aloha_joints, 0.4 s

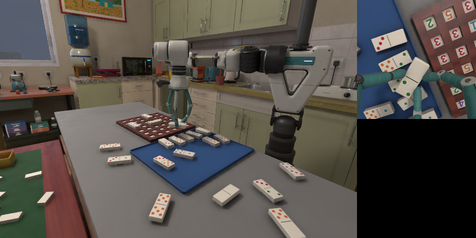R joints 78 86 -67 114 -89 95 6, 407 -394 76, 0 0 -100, -93 -38 0, 28, tips 0 -27 199, 13 10 198, -14 10 198. Torso joints 278. Base. Camera 1035 11 330, -80 -52 -30, -55 84 2
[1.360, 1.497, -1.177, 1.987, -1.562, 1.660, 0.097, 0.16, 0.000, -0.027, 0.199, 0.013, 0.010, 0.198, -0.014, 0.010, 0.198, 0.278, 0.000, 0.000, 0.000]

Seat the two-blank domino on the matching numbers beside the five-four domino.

[1.347, 1.763, -1.230, 1.949, -1.516, 1.577, -0.573, 0.08, 0.000, -0.011, 0.195, 0.010, -0.004, 0.195, -0.012, -0.002, 0.196, 0.278, 0.000, 0.000, 0.000]
